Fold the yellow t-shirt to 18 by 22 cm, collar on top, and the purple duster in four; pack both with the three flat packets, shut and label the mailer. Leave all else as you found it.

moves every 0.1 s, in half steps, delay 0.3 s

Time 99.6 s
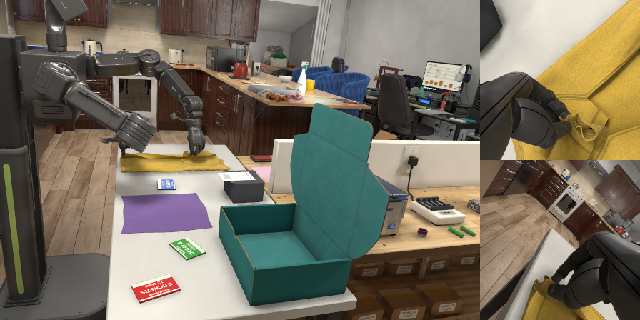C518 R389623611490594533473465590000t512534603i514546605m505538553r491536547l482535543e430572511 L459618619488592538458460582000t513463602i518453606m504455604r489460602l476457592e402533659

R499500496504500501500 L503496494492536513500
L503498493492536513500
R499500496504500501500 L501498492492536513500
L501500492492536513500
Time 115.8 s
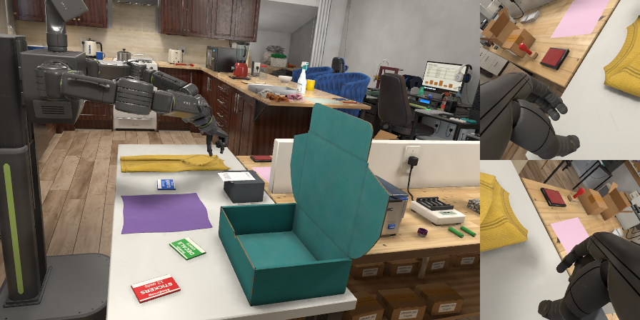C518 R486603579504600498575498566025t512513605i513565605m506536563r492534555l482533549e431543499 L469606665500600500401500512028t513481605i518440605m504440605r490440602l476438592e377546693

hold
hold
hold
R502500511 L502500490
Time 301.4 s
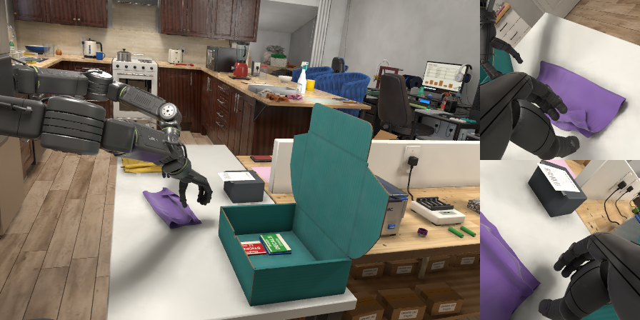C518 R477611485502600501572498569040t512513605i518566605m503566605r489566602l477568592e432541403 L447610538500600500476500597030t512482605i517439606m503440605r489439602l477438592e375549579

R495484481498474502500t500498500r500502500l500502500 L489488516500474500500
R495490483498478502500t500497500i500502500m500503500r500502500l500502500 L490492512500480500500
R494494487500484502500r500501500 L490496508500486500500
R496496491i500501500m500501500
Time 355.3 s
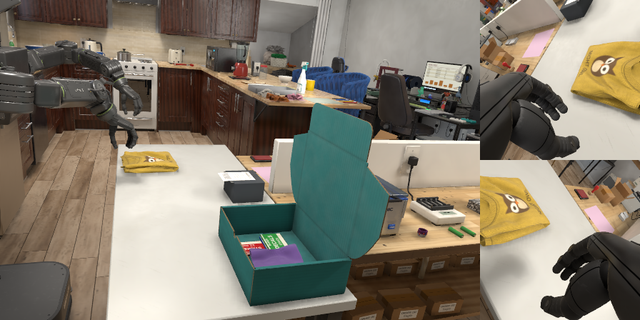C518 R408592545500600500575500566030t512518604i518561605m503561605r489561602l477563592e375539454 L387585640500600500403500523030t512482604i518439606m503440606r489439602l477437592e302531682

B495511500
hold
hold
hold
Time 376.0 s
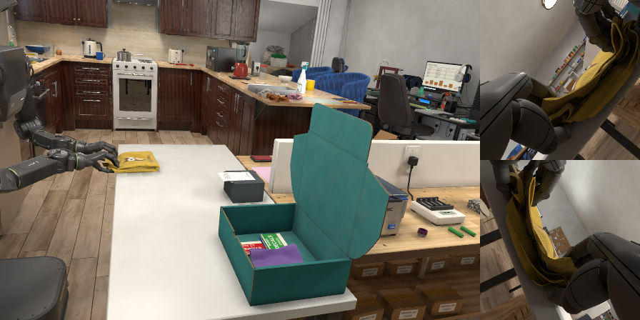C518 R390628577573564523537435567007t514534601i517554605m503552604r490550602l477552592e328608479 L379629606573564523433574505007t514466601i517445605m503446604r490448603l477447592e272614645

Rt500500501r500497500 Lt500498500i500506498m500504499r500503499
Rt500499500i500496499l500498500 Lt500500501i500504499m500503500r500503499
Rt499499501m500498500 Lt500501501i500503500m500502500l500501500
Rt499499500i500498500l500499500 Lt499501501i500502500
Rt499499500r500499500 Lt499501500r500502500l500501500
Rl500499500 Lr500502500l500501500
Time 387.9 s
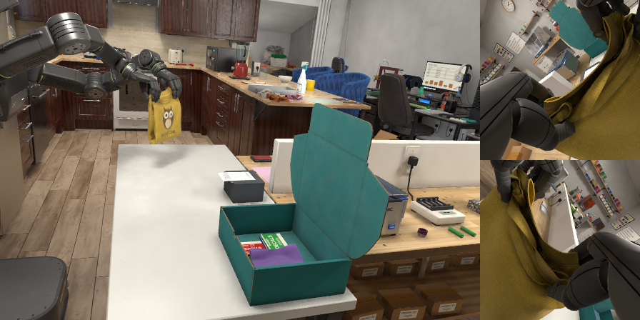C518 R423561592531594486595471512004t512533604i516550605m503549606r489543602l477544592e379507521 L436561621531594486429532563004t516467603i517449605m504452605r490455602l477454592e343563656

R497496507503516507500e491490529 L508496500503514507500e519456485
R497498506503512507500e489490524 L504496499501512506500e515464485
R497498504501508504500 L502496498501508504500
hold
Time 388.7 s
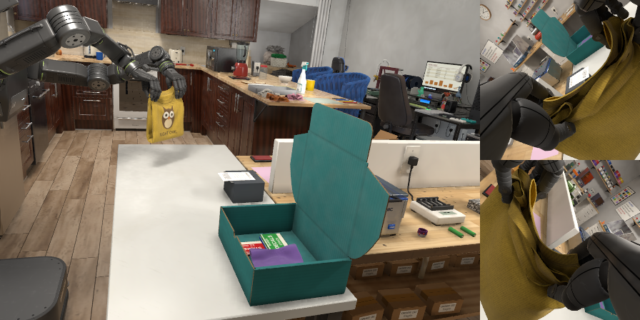C518 R422560594521597485598478497004t511532604i516549605m503549606r489543602l477544592e375502529 L439560621521597485437525573004t516467603i517449605m504452605r490455602l477454592e348552651

hold
hold
L496498497
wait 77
B501499499
B505497496
B510494492
L501500496 B515490487
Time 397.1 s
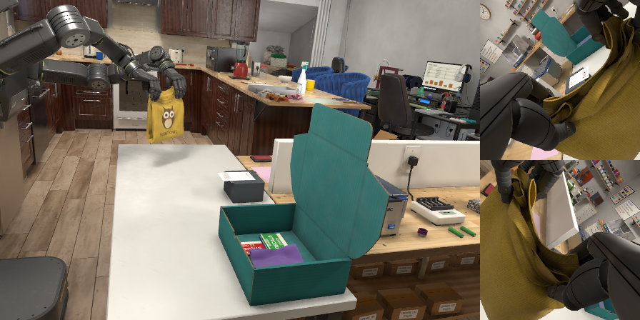C518 R422560594521597485597478497004t511532604i516549605m503549606r489543602l477544592e375502529 L439560621521597485437525573004t516467603i517449605m504452605r490455602l477454592e349552651

B521487483
B526484479
B530480475
B535477471
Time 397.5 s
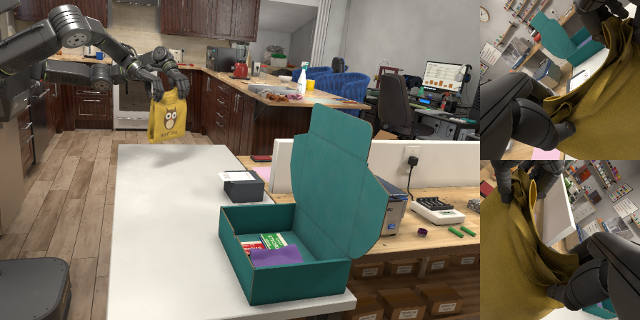C518 R429560589521597484597478494004t511532604i516549605m503549606r489543602l477544592e381502524 L446560615521597484439525575004t516467603i517449605m504452605r490455602l477454592e359552646

R497498495 B539475467
B542472464
B545470462
B548468460
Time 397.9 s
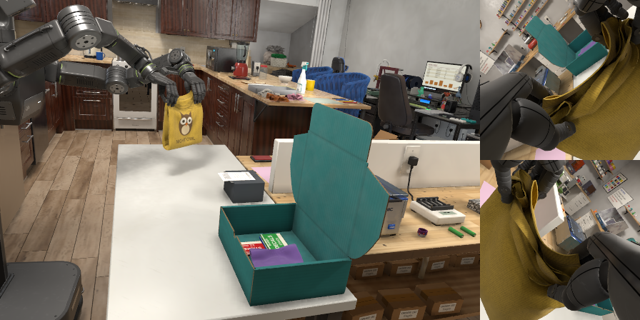C518 R447560571520597483596478486004t511532604i516549605m503549606r489543602l477544592e394502509 L466560596520597483445525580004t516467603i517449605m504452605r490455602l477454592e384552634

B550466458
B551465456
B552465455
B553464455
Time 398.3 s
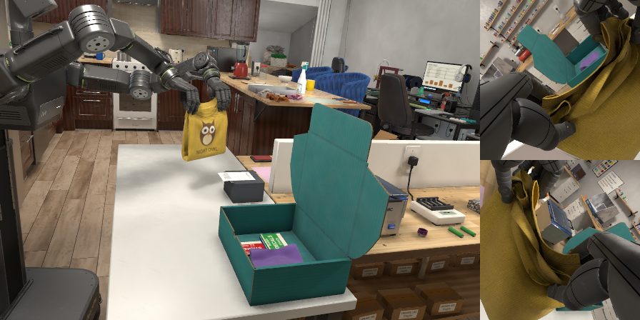C518 R467560547518597481594478476004t511532604i516549605m503549606r489543602l477544592e407502494 L489560570518597481454525585004t517467603i516449605m504452605r490455602l477454592e407552619

B553464455
B552465455
B551466456
B550466458
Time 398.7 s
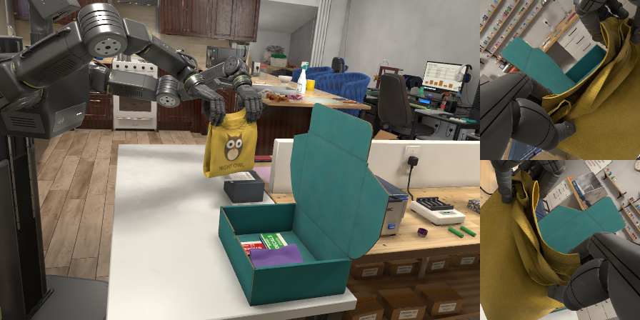C518 R490560513515597479590478463004t511532604i516549605m503549606r489543602l477544592e423502468 L515560532515597479466525591004t517467603i516449605m504452605r490455602l477454592e440552592

B548468460
Rl500499500 B545470462
B542472464
B538475468
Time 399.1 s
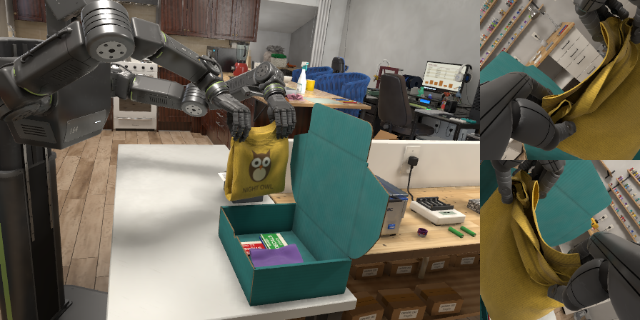C518 R508560476512597477584478451004t511532604i516549605m503549606r489543602l477544592e435502440 L535560491512597477478525594004t517467603i516449605m504452605r490455602l477454592e469552561

B534478471
B530480475
B526483479
B521487483
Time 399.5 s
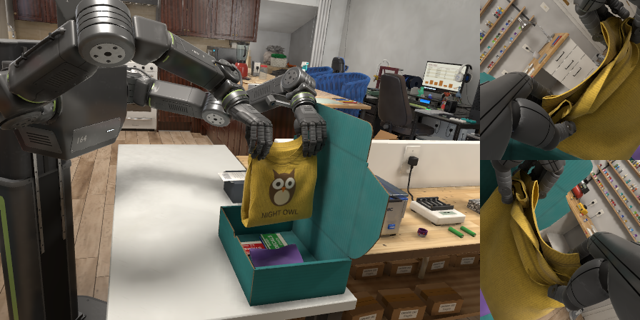C518 R519560440509597476578478441004t511532604i516549605m503549606r489543602l477543592e443502412 L548560452509597476490525596003t517467603i516449605m504452605r490455602l477454592e493552527

B515491487
B509494492
B504497496
hold
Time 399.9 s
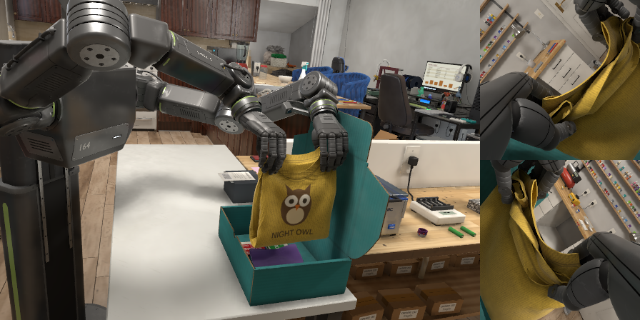C518 R523560423507597475574478437004t511532604i516549605m503549606r489543602l477543592e445502402 L552560434507597475496525597003t517467603i516449605m504452605r490455602l477454592e500552514

hold
hold
hold
hold
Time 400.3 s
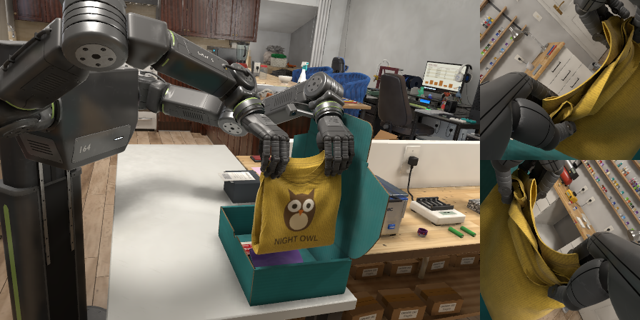C518 R523560419507597475573478436004t511532604i516549605m503549606r489543602l477543592e445502399 L553560429507597475497525597003t517467603i516449605m504452605r490455602l477454592e502552510

hold
hold
hold
hold
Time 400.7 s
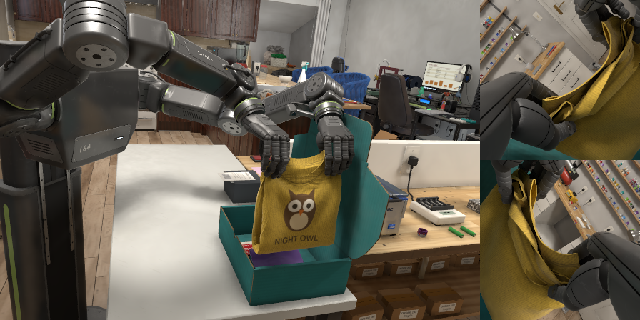C518 R524560419507597475573478436004t511532604i516549605m503549606r489543602l477543592e446502399 L553560429507597475497525597003t517467603i516449605m504452605r490455602l477454592e502552510

hold
hold
hold
hold
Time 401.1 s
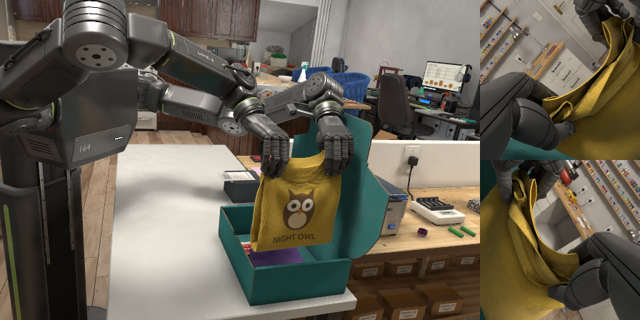C518 R524560419507597475573478436004t511532604i516549605m503549606r489543602l477543592e446502399 L553560429507597475497525597003t517467603i516449605m504452605r490455602l477454592e502552510

hold
hold
hold
hold
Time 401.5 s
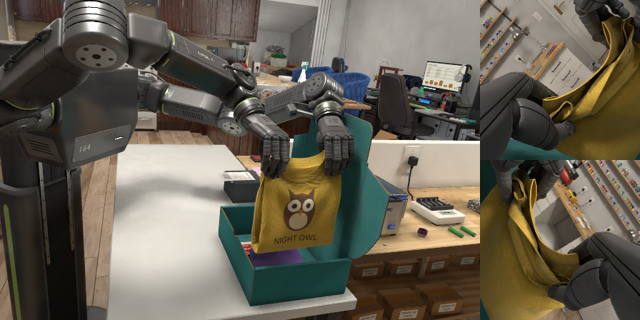C518 R524560419507597475573478436004t511532604i516549605m503549606r489543602l477543592e446502399 L553560429507597475497525597003t517467603i516449605m504452605r490455602l477454592e502552510

hold
hold
hold
hold
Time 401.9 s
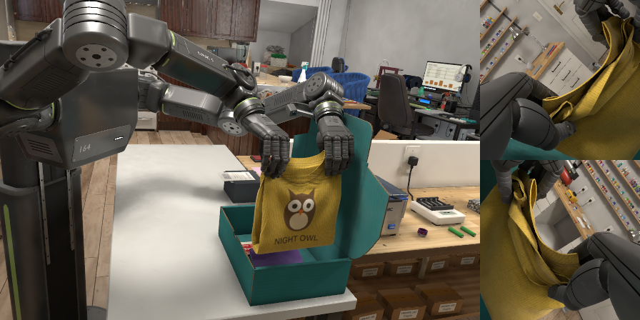C518 R524560419507597475573478436004t511532604i516549605m503549606r489543602l477543592e446502399 L553560429507597475497525597003t517467603i516449605m504452605r490455602l477454592e502552510

R499504504 L499502504
R502508509e507500516 L502508509
R508516514502498500500e509496526 L505516515e503498515
R511522518e512494535 L508522522502498500500
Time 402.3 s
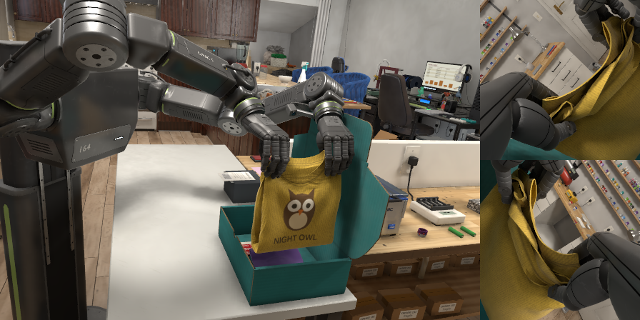C518 R524560419507597475573478436004t511532604i516549605m503549606r489543602l477543592e446502399 L553560429507597475497525597003t517467603i516449605m504452605r490455602l477454592e502552510

R510526520e514500531 L508526524
R509528518502498500500 L508528522502498500500
R508530514 L505530515
R504530509502498500500 L504532511502498500500
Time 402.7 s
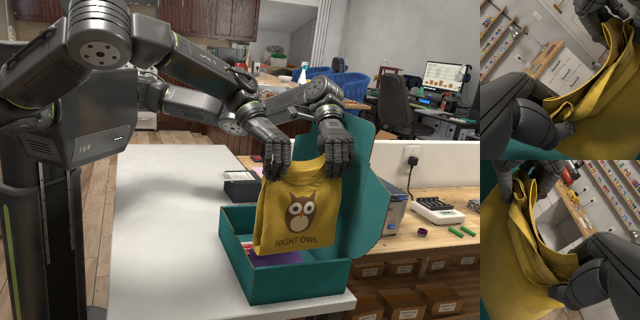C518 R525563421507597476574479436004t511532604i516549605m503549606r489543602l477543592e447501403 L555563432507597476497525597003t517467603i516449605m504452605r490455602l477454592e503552513

R501532506 L501532506
R499534504 L499532504502500500500
R500534502502500498500 L498534502
R498536500 L498536502502500500500
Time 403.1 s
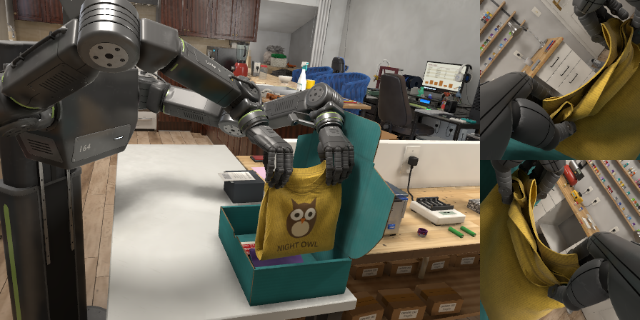C518 R527568424507597477575480437004t511532604i516549605m503549606r489543602l477543592e449504405 L556568434507597476495524597003t517467603i516449605m504452605r490455602l477454592e503555515

R498538500502500500500 L498538502
R498536500502500500500 L498536502
R498536502e511518504 L496536501502500500500
R498536502502500500500e511518506 L496536501
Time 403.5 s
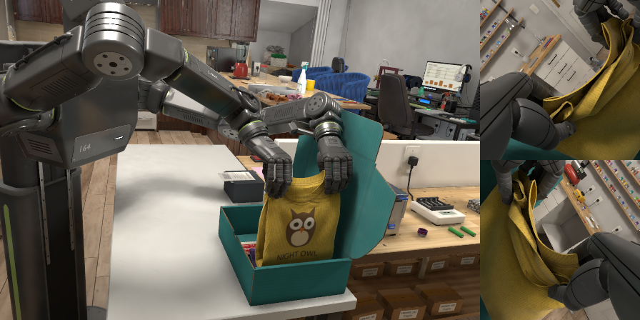C518 R527574424507597477575480437004t511532604i516549605m503549606r489543602l477543592e451506405 L556574435507597477495523597003t517467603i516449605m504452605r490455602l477454592e502557515

R496536501502500500500 L496536501
R495536503 L495536503502500500500
R495536507502500500500 L495534507504500501500
R494534511502500500500 L494534511
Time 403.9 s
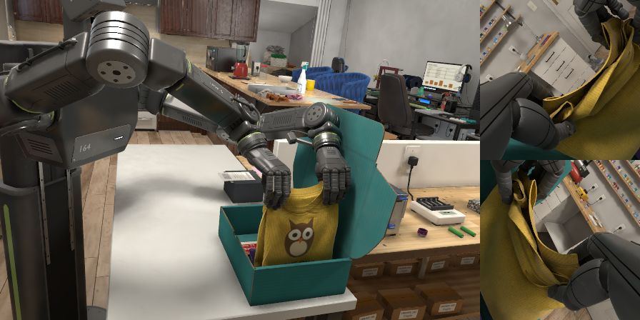C518 R527580424507597478575481437004t511532604i516549605m503549606r489543602l477543592e452509405 L556580435506597478495522597003t517467603i516449605m504452605r490455602l477454592e502560516

R493532515504500501500 L493532515
R493532517 L493532517504500501500
R493530517504500501500 L492528519
R493528517504500501500 L490528519504500501500
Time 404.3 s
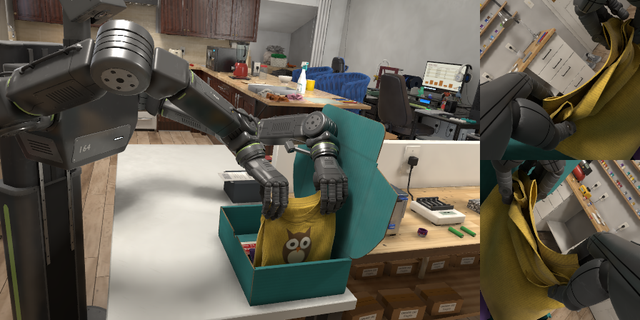C518 R527587425506598479575482436004t511532604i516549605m503549606r489543602l477543592e454513406 L556587436506598479495521598003t517467603i516449605m504452605r490455602l477454592e501564517

R490528521504500501500 L490528521504500501500
R490526522504500501500 L490526522504500501500
R489526524504500501500 L489526524504500501500
R489524526504500501500 L489524526504500501500
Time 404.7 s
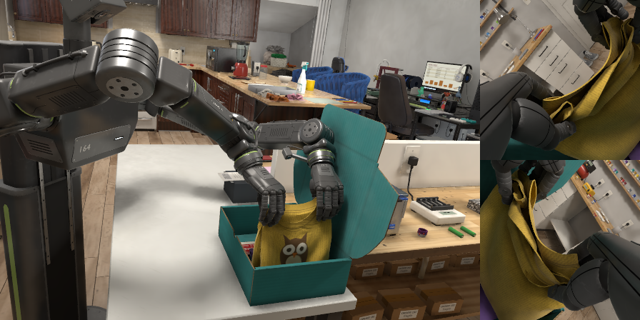C518 R526592428506598481575484436004t511532604i516549605m503549606r489543602l477543592e456516407 L555592439506598481495519598003t517467603i516449605m504452605r490455602l477454592e500567520

R489522524504500501500e511528504 L489522526504500501500
R490518522e510528500 L489518524504500501500
R492514519504500501500 L490512521
R493510515 L493510515
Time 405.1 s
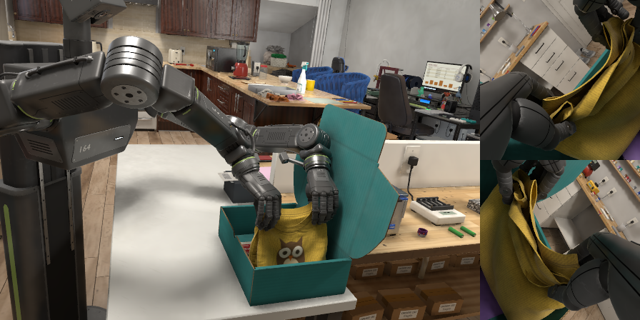C518 R525596432505598483575485436004t511532604i516549605m503549606r489543602l477543592e458518408 L554596443505598483495517598003t517467603i516449605m504452605r490455602l477454592e499570524

hold
hold
hold
L496498499502500500500
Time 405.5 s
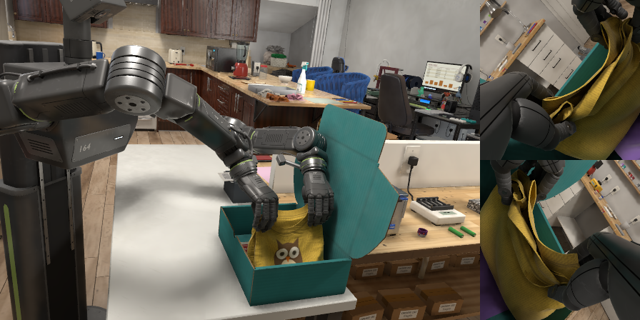C518 R524599436505599485575487436004t511532604i516549605m503549606r489543602l477543592e459521408 L553599446505599485495516599003t517467603i516449605m504452605r490455602l477454592e499571527

hold
hold
hold
hold
hold
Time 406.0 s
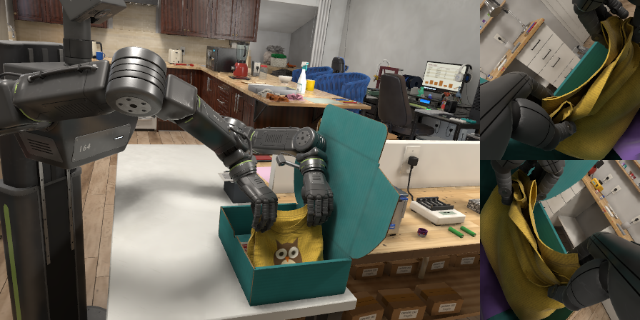C518 R524599436505599485575487436004t511532604i516549605m503549606r489543602l477543592e459521408 L553599447505599485495515599003t517467603i516449605m504452605r490455602l477454592e499571527

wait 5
R495502503 L496502501
R495506507e505520497 L495506505
R493514513502500500500e507528497 L493512513502500500500
R493518515e507534495 L493518517
R490522519504502503500e508536500 L490522521504500501500
R490522521504500501500e508536500 L490524522504500503500
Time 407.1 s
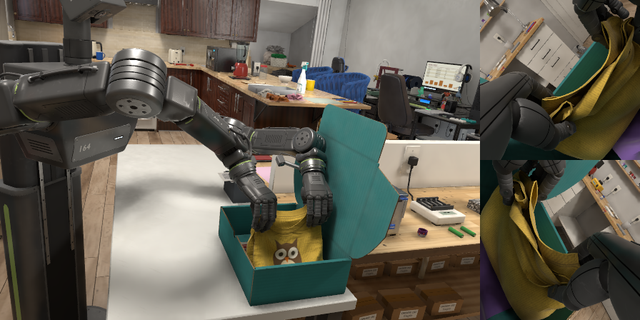C518 R523600437505599485576487436004t511532604i516549605m503549606r489543602l477543592e459522408 L552600447505599485495515599003t517467603i516449605m504452605r490455602l477454592e499572527

R490524522504500501500e508536501 L490522522504500503500
R490524522504500501500e507534503 L490522521504500501500
R490522522504500501500e506534501 L490522522504500501500
R490522522504500501500e504536499 L492522523504500501500
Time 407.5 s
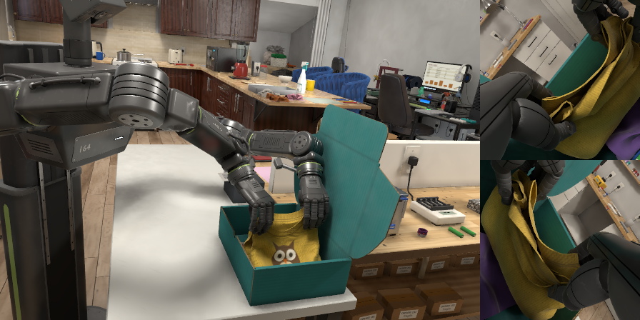C518 R522603440504599487575488435004t511532604i516549605m503549606r489543602l477543592e460527408 L551603451504599487495513599003t517467603i516449605m504452605r490455602l477454592e498574530

R492520523504500501500e506536503 L492520523504502501500
R492522523506500501500 L490520522506502501500
R492520523 L489520524506500501500
R492520523506500501500 L491520525506500501500
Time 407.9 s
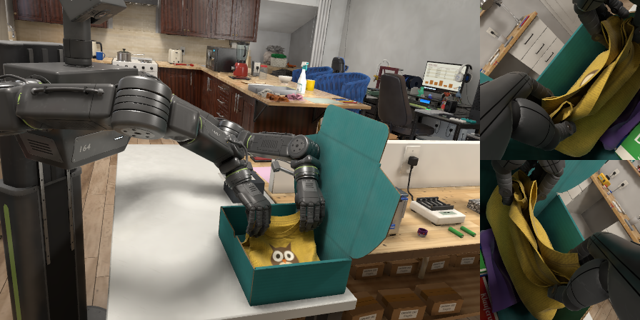C518 R521607444503599489576490435004t511532604i516549605m503549606r489543602l477543592e461532408 L550607454504599489494511599003t517467603i516449605m504452605r490455602l477454592e497575533

R490520522 L492520523506500503500
R490520522506500501500 L492520523
R491520525506500501500 L491520525506500501500
R491518525506500501500 L491518525506500501500
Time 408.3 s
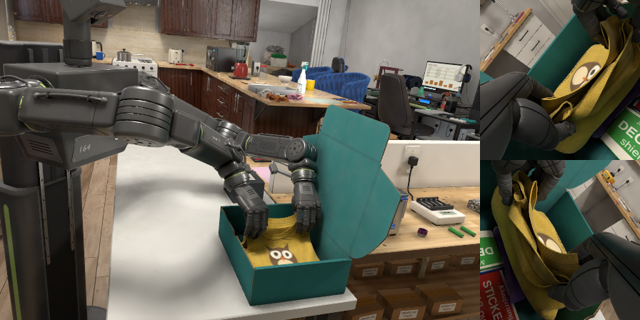C518 R520611448503600492576492435004t511532604i516549605m503549606r489543602l477543592e462537409 L549611458503600492495508600003t517467603i516449605m504452605r490455602l477454592e496577536

R489518526 L489516526e496500520
R489516524504500501500 L489516526504500501500
R489514524 L489514524
R492512523504500501500 L490512522
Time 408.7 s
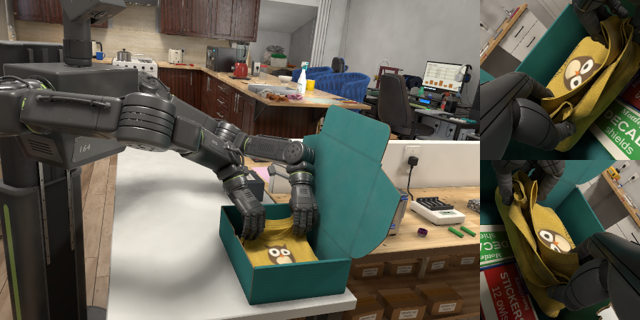C518 R519615453502600495576495435004t511532604i516549605m503549606r489543602l477543592e463540412 L548615463502600495495505600003t517467603i516449605m504452605r490455602l477454592e495578539

R492510519 L492510519502500500500
R493508513 L493506513
hold
hold
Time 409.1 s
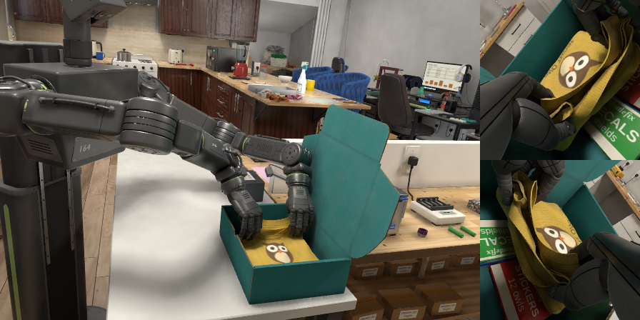C518 R518617457501600497576497435004t511532604i516549605m503549606r489543602l477543592e463542414 L547617467502600496495504600003t517467603i516449605m504452605r490455602l477454592e494578543

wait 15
R496500501t504521491i500488496l500501500 L497500504t498482492
R493502503t503514495i501492498m501495498r500502500l499503500 L497502506t497489496i501509498m500503499r500498500l500497500
R491502504t502500499i501501500m501502499r500509500l500506500 L497504507t496502500i501501500m500496500r500492500l500494500
R491502504t502497500r500508500 L497504507t496506501i501499500l499492500
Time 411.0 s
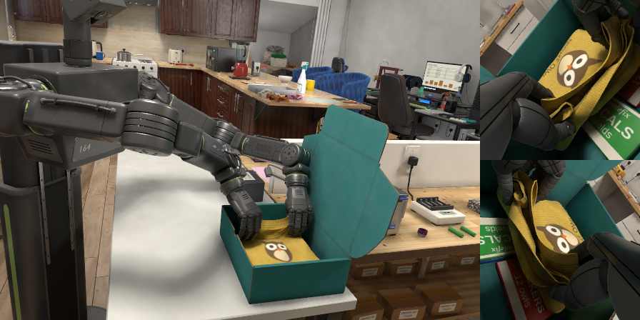C518 R517618458501600497576497435004t511532604i516549605m503549606r489543602l477543592e463543415 L546618468501600496495504600003t517467603i516449605m504452605r490455602l477454592e493578544

R491502504t501491500i500508500m500507499r500511500l500511500 L499502508t495511501i500493500m500490500r500489500l500492500
R491502504t501495501i500503500m500503500r500503500l500506500 L499500508t496506501i500497500m500496500r500497500l500496500
R491502504t501490500i500509500m500507500r500507500l500507500 L497500507t497509500i500493500m500494500r500494500l500493500
R491500504t500497500i500503500m500502500r500503500l500504500e503498507 L497500507t500503500i500498500m500499500r500498500l500496500
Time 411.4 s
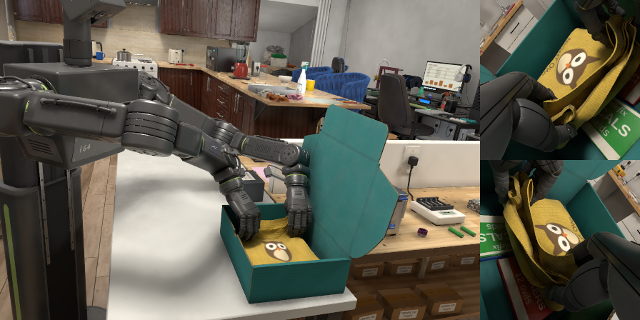C518 R516618458501600497576497435008t512530604i518550605m504551605r489549602l477548592e463543415 L546618469501600496495504600009t515471604i517448605m504449605r490449602l477449592e493579545

R491498504t500493500i500507500m500507500r500508500l500509500e502496509 L497498507t501506500i500494500m500494500r500493500l500491500
R493496505t500499500i500501500m500502500r500503500l500505500e503494507 L497496507t501500500i500499500m500498500r500498500l500497500
R493494505t500494500i500506500m500507500r500507500l500508500e500490508 L497492506t500505500i500494500m500493500r500493500l500493500
R493492505t500498500i500501500m500502500r500502500l500502500e500490508 L497490506t500501500i500499500m500499500r500498500l500499500e502496498
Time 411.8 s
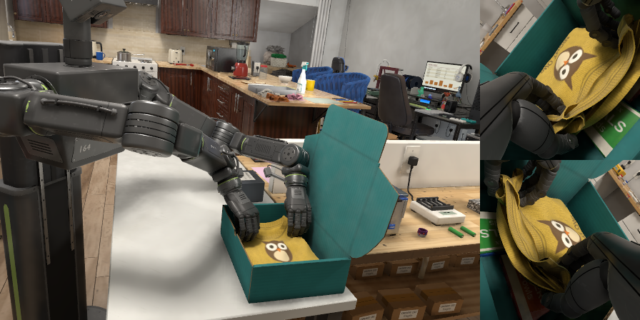C518 R515619459501600497576497435024t513521604i518558605m504557605r489557602l477557592e463543415 L546619470501600496495504600025t511480605i517442605m504443605r490443602l477442592e493579546

R491488502t500493500i500507500m500507500r500507500l500507500e501486506 L497486506t500507500i500494500m500494500r500493500l500494500e504496503
R491484502t500498500i500502500m500502500r500502500l500502500e501484506 L497484507t500501500i500499500m500499500r500499500l500499500
R491478502t500494500i500506500m500506500r500506500l500506500e500482502 L497478507t500506500i500494500m500494500r500495500l500494500
R493474505t500498500i500501500m500501500r500501500l500501500e499478504 L497474507t500501500i500499500m500499500r500499500l500499500
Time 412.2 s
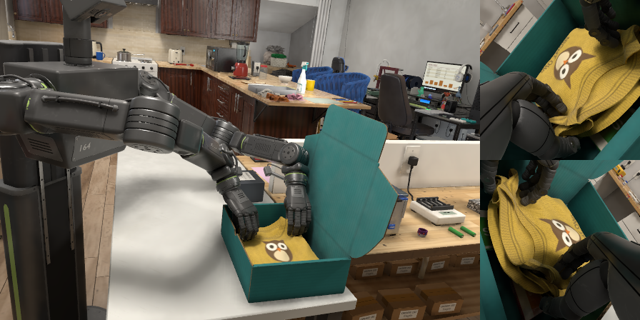C518 R514618460502600497576497435034t513516604i518562605m504563605r489563602l477565592e464541417 L546618472501600496495504600033t512484605i517438605m504438605r490437602l477435592e492578547

R493470505t500496500i500504500m500504500r500504500l500504500e499472506 L497470506t500505500i500495500m500495500r500496500l500496500
R493468505e499474506 L497468506m500497500r500497500
R495466503e499474506 L497466504
R495468503e497474504 L495468503
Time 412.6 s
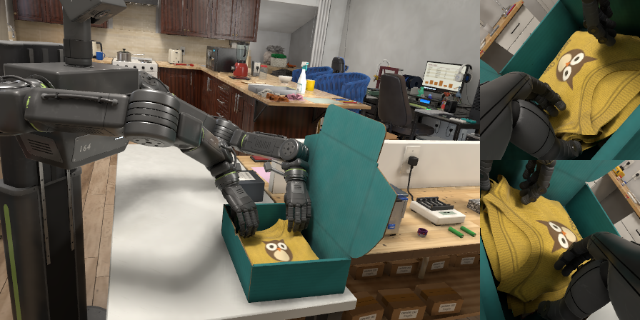C518 R514615461501600497576497435043t513512605i518567605m504567605r489568602l476570592e463538417 L546615473501600496495504600042t512488605i518433606m504433605r490433602l477431592e493577548

R498478502t500499500 L496476501
hold
R498494500
hold
